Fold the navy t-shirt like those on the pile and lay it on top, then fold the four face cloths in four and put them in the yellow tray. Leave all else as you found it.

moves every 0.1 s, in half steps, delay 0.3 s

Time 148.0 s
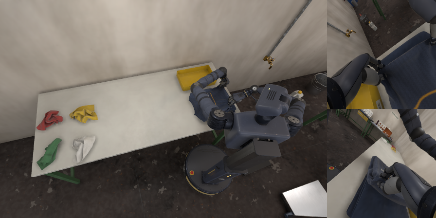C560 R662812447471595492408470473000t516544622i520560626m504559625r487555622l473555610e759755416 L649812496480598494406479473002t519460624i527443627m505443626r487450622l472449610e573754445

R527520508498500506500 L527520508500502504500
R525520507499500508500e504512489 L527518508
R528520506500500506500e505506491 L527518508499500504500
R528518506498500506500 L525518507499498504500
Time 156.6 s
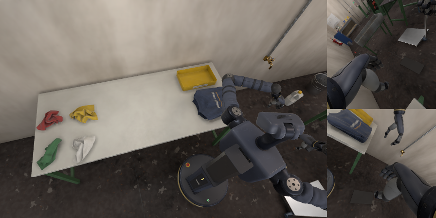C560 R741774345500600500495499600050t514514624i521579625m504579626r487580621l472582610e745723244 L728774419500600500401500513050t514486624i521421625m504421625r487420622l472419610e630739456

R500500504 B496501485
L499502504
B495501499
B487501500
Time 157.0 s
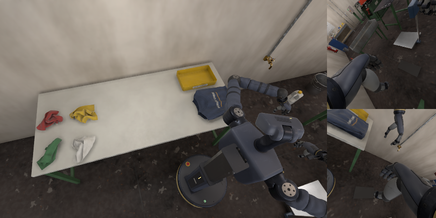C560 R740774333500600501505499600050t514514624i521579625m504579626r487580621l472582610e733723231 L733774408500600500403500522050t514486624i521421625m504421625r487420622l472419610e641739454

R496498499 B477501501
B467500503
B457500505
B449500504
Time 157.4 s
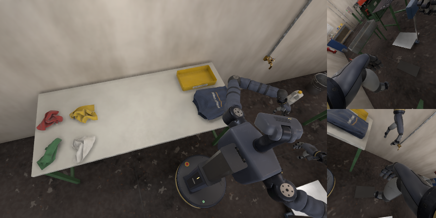C560 R738775332499600500506500600050t514514624i521579625m504579626r487580621l472582610e729723228 L732775406499600500403499524050t514486624i521421625m504421625r487420622l472419610e640739453

B443500503
B439500504
B435500504
B433499503
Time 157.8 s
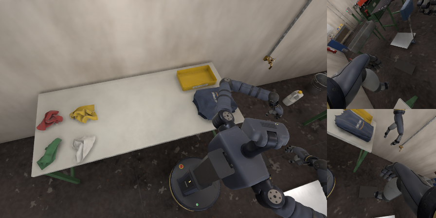C560 R718775324500600500506500600050t514514624i521579625m504579626r487580621l472582610e712723222 L712775399500600500403500523050t514486624i521421625m504421625r487420622l472419610e623739446

B433499503
B435499502
B438499501
B442499500
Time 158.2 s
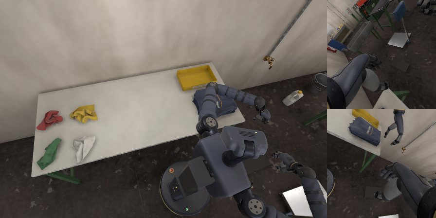C560 R691774314500600500505500600050t514514624i521579625m504579626r487580621l472582610e687723212 L685774389500600500403500523050t514486624i521421625m504421625r487420622l472419610e597739436

B448499499
B456500499
B465500498
B474500499
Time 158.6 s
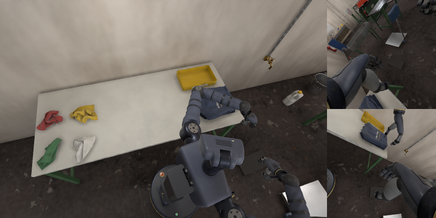C560 R666774305500600500505500600050t514514624i521579625m504579626r487580621l472582610e661723203 L659774380500600500403500523050t514486624i521421625m504421625r487420622l472419610e570739426

B484500500
B494500501
B500500504
B501500509
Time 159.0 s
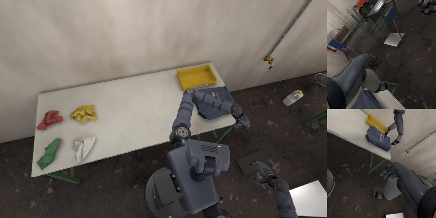C560 R653774299500600501505499600050t514514624i521579625m504579626r487580621l472582610e646723196 L646774374500600500403500523050t514486624i521421625m504421625r487420622l472419610e556739420

B500500517
B500500525
B500500533
L497500503 B500500539
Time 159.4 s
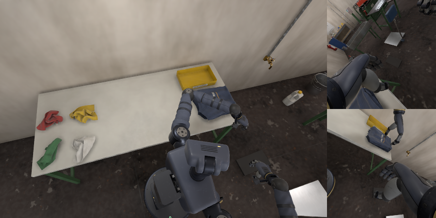C560 R653775302500600500503500600050t514514624i521579625m504579626r487580621l472582610e646723198 L644775376499600500402499521050t514486624i521421625m504421625r487420622l472419610e552739420

R501500503 B500500545
L499500502 B500500551
B500499557
R497498501 B500499562
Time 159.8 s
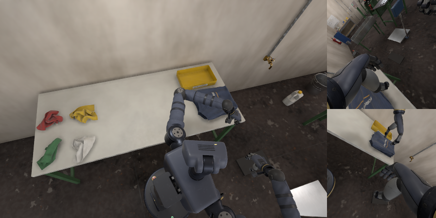C560 R649774314500600500492500600050t514514624i521579625m504579626r487580621l472582610e654723208 L633774387500600500401500510050t514486624i521421625m504421625r487420622l472419610e539739421

B500499566
B500499571
B500499574
L498500499 B500499577
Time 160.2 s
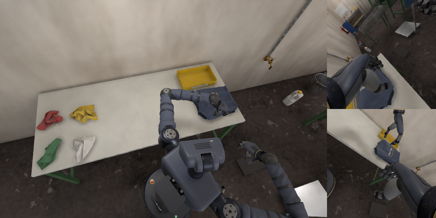C560 R642774334500600500475500597050t514514624i521579625m504579626r487580621l472582610e664723230 L613774403500600500400500492050t514486624i521421625m504421625r487420622l472419610e515739419

R498500499 B500499580
B500499582
B500499583
B500499583
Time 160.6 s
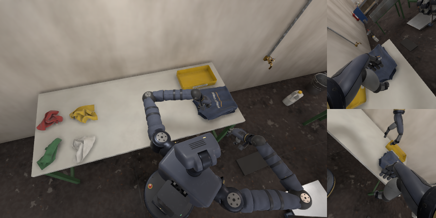C560 R627774357500600500453500588050t514514624i521579625m504579626r487580621l472582610e673723260 L583774418500600500405500470050t514486624i521421625m504421625r487420622l472419610e484739411

B500499583
B500499582
B501499581
B501499578
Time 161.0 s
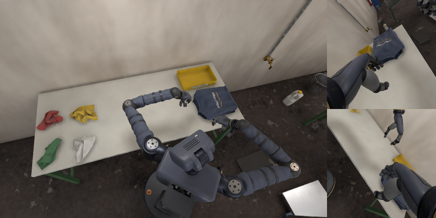C560 R605774378500600500432500574050t514514624i521579625m504579626r487580621l472582610e674723295 L547774425500600500415500447050t514486624i521421625m504421625r487420622l472419610e453739394

B500499576
B500499573
B501499569
B501499564
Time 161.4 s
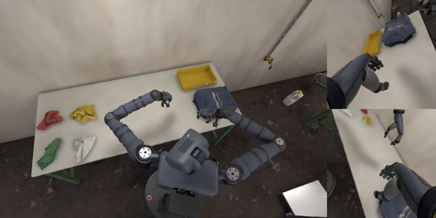C560 R580774391500600500416500555050t514514624i521579625m504579626r487580621l472582610e666723329 L512775423500600500431500428050t514486624i521421625m504421625r487420622l472419610e429739370

B500499559
B500499554
B501499548
L502498501 B501499542
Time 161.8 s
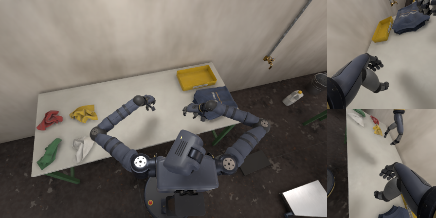C560 R556774398500600500407500537050t514514624i521579625m504579626r487580621l472582610e653723355 L483774415500600500447500415050t514486624i521421625m504421625r487420622l472419610e412739345

R502500501 B501499535
L502500501 B500499528
B500499522
L503500499 B501499515
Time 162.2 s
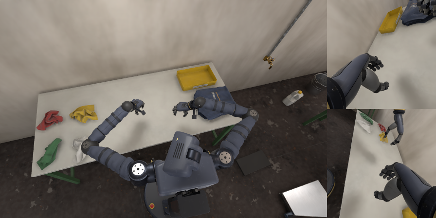C560 R539774400500600500403500523050t514514624i521579625m504579626r487580621l472582610e641723372 L465774406500600500460500408050t514486624i521421625m504421625r487420622l472419610e404739326

R503500499 B501499507
hold
hold
hold
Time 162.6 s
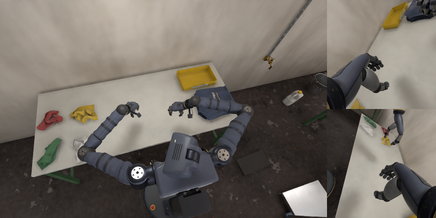C560 R533774399500600500402500517050t514514624i521579625m504579626r487580621l472582610e634723379 L458774402500600500465500406050t514486624i521421625m504421625r487420622l472419610e401739317

hold
L500498500
hold
hold
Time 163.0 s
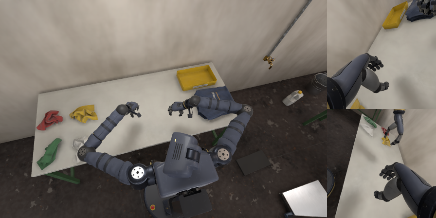C560 R533774400500600500401500517050t514514624i521579625m504579626r487580621l472582610e634723379 L458774402500600500466500406050t514486624i521421625m504421625r487420622l472419610e401739316

hold
hold
R519500496500506500500i500501500m500501500l500501500 B500500500
R541502492500510500500t501498500i500502500m500502500r500502500l500502500
R564504488500516500500
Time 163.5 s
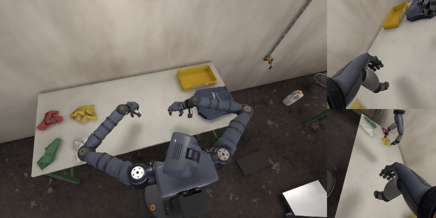C560 R533774400500600500401500517050t514514624i521579625m504579626r487580621l472582610e634723379 L458774402500600500466500406050t514486624i521421625m504421625r487420622l472419610e401739317

R581508484500522500500t500497500i500503500m500503500r500504500l500503500
R593512482500526500500
R597516481500528500500t500496500i500503500m500503500r500503500l500503500
R596522483498530499500t500497500r500502500
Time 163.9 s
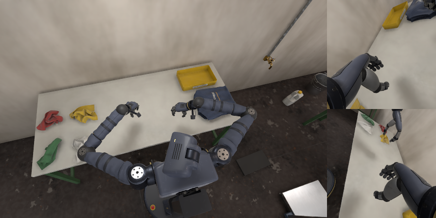C560 R541775398500600500403500524053t515513624i521581625m504581626r487581621l472583610e642724373 L458774402500600500466500406050t514486624i521421625m504421625r487420622l472419610e401739317

R594528484498530499500t500496500i500503500m500503500r500503500l500503500
R591532485499530497500i500503500m500503500
R586534488501530498500t500497500i500504500m500504500r500504500l501503499
R581536490500530500500
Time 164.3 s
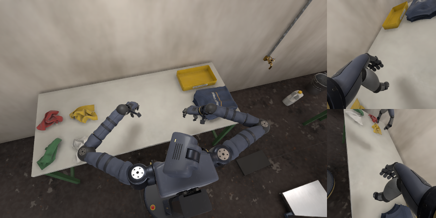C560 R562779395499600500411499545060t515509624i521584625m504584626r487585621l472587610e658728354 L458774402500600500465500406050t514486624i521421625m504421625r487420622l472419610e401739317

R580540492498530499500t500496500i500503500m500503500r500503500l500503499
R575544494499528497500t500497500r500502500e514508424
R572544497501528498500t500496500i500504500m500504500r500503500l500503499e508508433
R568546500500530500500e504504444
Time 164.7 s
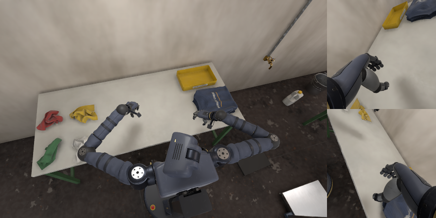C560 R581786392499600500423499564067t515506625i521588625m504588626r487589621l473590609e666731332 L458774402500600500466500406050t514486624i521421625m504421625r487420622l472419610e401739317

R563548503500530500500t500497500i500504500m500504500r500504500l500503499e502500456
R560550506500530500500
R557550509501530498500t500498500
R551554511501524498500
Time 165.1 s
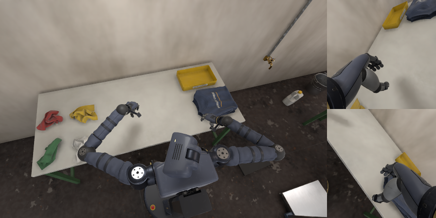C560 R597796391500600500439500580074t515502625i521592625m504592626r487592622l472593608e668732318 L458774402500600500466500406050t514486624i521421625m504421625r487420622l472419610e401740317

R549556512500520500500
R546566513500516500500
R543574512500514500500
R535574509500512500500
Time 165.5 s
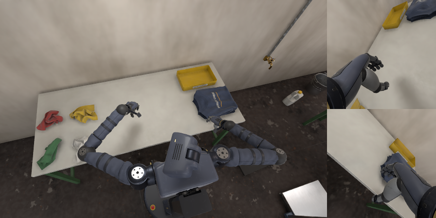C560 R609807393500600500458500591079t515500625i521594625m503594626r487594622l472595607e669732313 L458774402500600500466500406050t514486624i521421625m504421625r487420622l472419610e401740317

R529568509501510498500
R521554506501508498500e496500539
R515538506e498492533
R508520501500502500500
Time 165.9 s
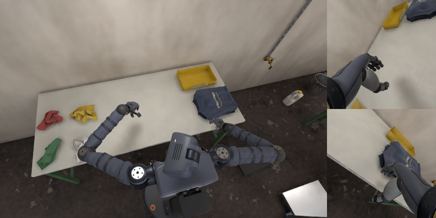C560 R619823396499600500468500595079t515500625i521594625m503594626r487595622l472595607e668733318 L458774402500600500466500406050t514486624i521421625m504421625r487420622l472419610e401740317

hold
hold
hold
hold
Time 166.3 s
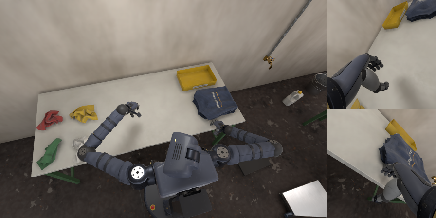C560 R622832397500600500472500596079t515500625i521594625m503594626r487595622l472595607e668732325 L458774402500600500466500406050t514486624i521421625m504421625r487420622l472419610e401739317

R499500504
R497500507
R496500509
R496498511
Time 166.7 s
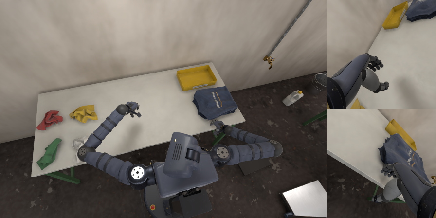C560 R622832397500600500472500596079t515500625i521594625m503594626r487595622l472595607e668733325 L458774402500600500466500406050t514486624i521421625m504421625r487420622l472419610e401739317

R496498511
R498500510
R498500510
R496498511
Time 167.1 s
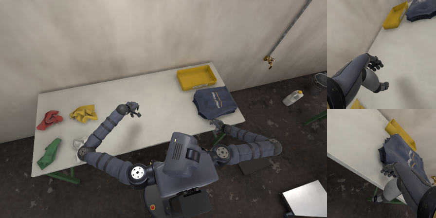C560 R622832399500600500472500596079t515500625i521594625m503594626r487595622l472595607e667733327 L458774402500600500466500406050t514486624i521421625m504421625r487420622l472419610e401739317

R496498511
R498500510
R498500510
R496498511
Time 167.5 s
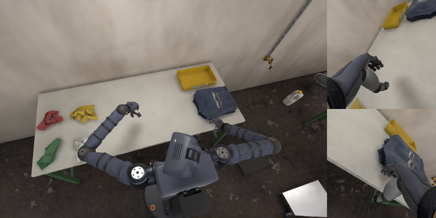C560 R621832401500600500472500596079t515500625i521594625m503594626r487595622l472595607e667733329 L458774402500600500466500406050t514486624i521421625m504421625r487420622l472419610e401739317

R496498511
R496498509
R496498509
R498500512
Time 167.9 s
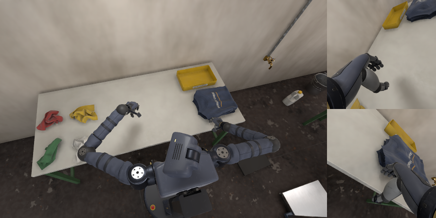C560 R620831403500600500472500596079t515500625i521594625m503594626r487595622l472595607e666733331 L458774402500600500466500406050t514486624i521421625m504421625r487420622l472419610e401739317

R498500512
R496498511
R496498511
R496498509
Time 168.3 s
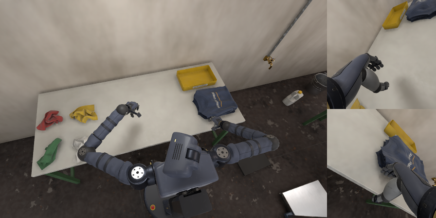C560 R620831406500600500472500596079t515500625i521594625m503594626r487595622l472595607e666733334 L458774402500600500466500406050t514486624i521421625m504421625r487420622l472419610e401739317

R498500510
R498500512
R498500510
R496498509m501502499
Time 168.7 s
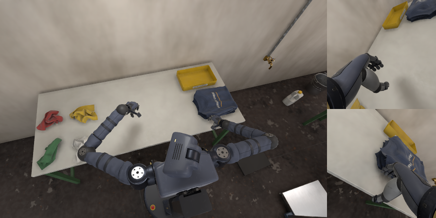C560 R619831408500600500472500596079t515500625i521594625m503594626r487595622l472595607e665733336 L458774402500600500466500406050t514486624i521421625m504421625r487420622l472419610e401739317

R497498507500502500500
R498500506
hold
Rm500502500
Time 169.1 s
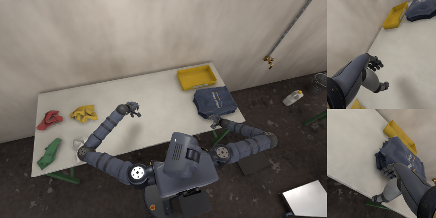C560 R618831410500600500472500596079t515500625i521594625m504593626r487594622l472595607e665733338 L458774402500600500466500406050t514486624i521421625m504421625r487420622l472419610e401739317

Rm499502500
Rm499503500r500501500
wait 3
R505500487
R509500469
R514498458m500500501
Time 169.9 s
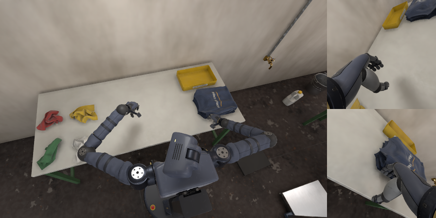C560 R618831411500600500473500596080t515500625i521594625m504594625r487595622l472595607e664733338 L458774402500600500466500406050t514486624i521421625m504421625r487420622l472419610e401739317

R514496456m500499500
R511488472500496500500m500498500
R505476493500492500500e507488477
R504456506500492500500e504482478 Le498496499
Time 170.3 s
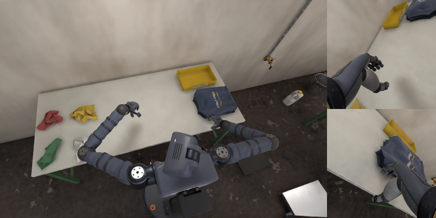C560 R620831405500600500473500596081t515500625i521594625m504596625r487595622l472595607e666733333 L458774402500600500466500406050t514486624i521421625m504421625r487420622l472419610e401739317

R505438510500492500500e506484468
R508426512500490500500e505484465 Le498500499
R510418514500490500500i500499500r500499500
R508424514498490499500i499500500
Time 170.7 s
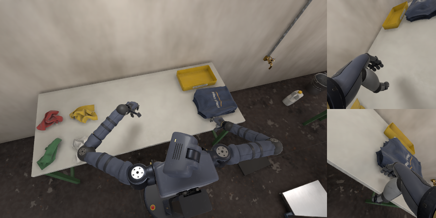C560 R622825403500600501469500595080t515500625i521594625m504595625r487595622l472595607e667730326 L458774402500600500466500406050t514486624i521421625m504421625r487420622l472419610e401739317

R508430518499490502500t500503500i500497500m500497500r500496500l500498501
R511438521499490502500t500506500i500497500m500498500r500497500
R512444524500490500500t500502500m500497500r500497500l500497501
R511446528500490500500t500501500m500499500r500496500l500497501
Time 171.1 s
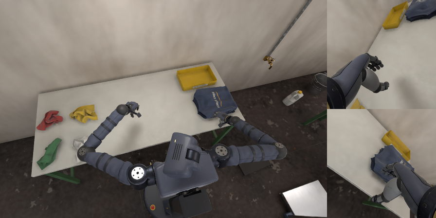C560 R624808405501600500462500592079t515500625i521593625m504594625r487595622l472595607e668727319 L458774402500600500466500406050t514486624i521421625m504421625r487420622l472419610e401739317

R511446532500488500500t501510500i500494500m500496500r500494500l500495501
R514448537500488500500t500502500i500497500r500497500
R515450540500490500500t500503500i500495500m500495500r500495500l500495501
R516450542500490500500t500502500i500496500m500495500r500496500
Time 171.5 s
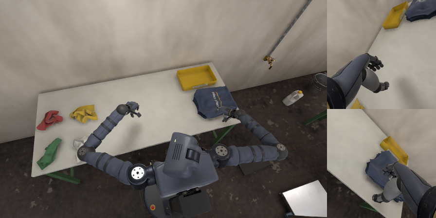C560 R626795411500600500455500589073t515503625i521591625m504592625r487591622l472592608e668726319 L458774402500600500466500406050t514486624i521421625m504421625r487420622l472419610e401739317

R517452545500490500500i500495500m500495500r500495500l500496500
R517458545500490500500t500503500i500495500m500495500r500496500
R514464542500490500500t500503500i500496500m500495500r500497500l500497500
R511472534t500503500m500496500r500498500
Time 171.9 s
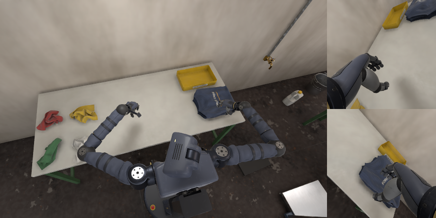C560 R629784419500600500447500585063t515508625i521585625m504586625r487585622l472586609e668728325 L458774402500600500466500406050t514486624i521421625m504421625r487420622l472419610e401739317

R508480524501496498500t500502500m500499500
R506490513t500510499i500494500m500498500
R501496503t500502500i500498500m500499500
R501500498500500500500i500501500
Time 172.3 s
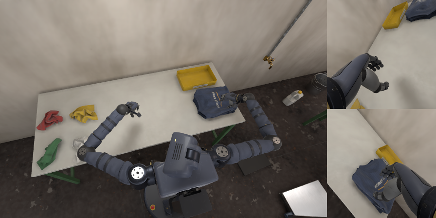C560 R632776428499600500442500581053t515512625i521580625m504580625r487581622l472582609e666729333 L458774402500600500466500406050t514486624i521421625m504421625r487420622l472419610e401739317

hold
Rt500498500 B501500500
R500500500 B507500500
B518500501
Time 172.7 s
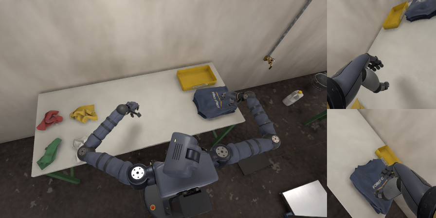C560 R633774430500600500441500581047t515516625i521577625m504579625r487580622l472582609e666729335 L458774402500600500466500406050t514486624i521421625m504421625r487420622l472419610e401739317

B531500503
B543500505
B553500505
B559500505
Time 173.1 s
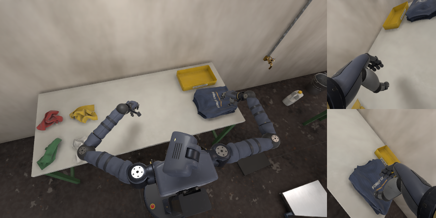C560 R633774432500600501441499581050t515514625i521579625m504579625r487580622l472582609e665729338 L457774405500600500465500406050t514486624i521421625m504421625r487420622l472419610e400739320

B561501505
B561501505
B559500503
B553500502
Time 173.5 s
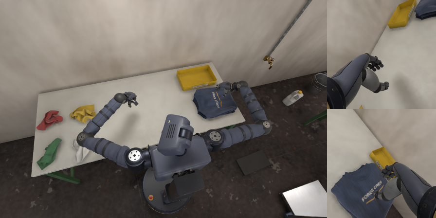C560 R625775455500600500440500580050t515514625i521579625m504579625r487580622l472582609e659729360 L450774426500600500466500406050t514486624i521421625m504421625r487420622l472419610e394739340

B544500503
B533500503
B521500501
hold
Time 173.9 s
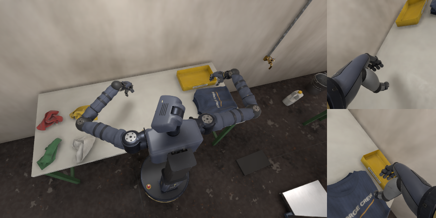C560 R616775482500600500439500579050t515514625i521579625m504579625r487580622l472582609e651729387 L442775450500600499468499405050t514486624i521421625m504421625r487420622l472419610e387739363

hold
hold
hold
hold
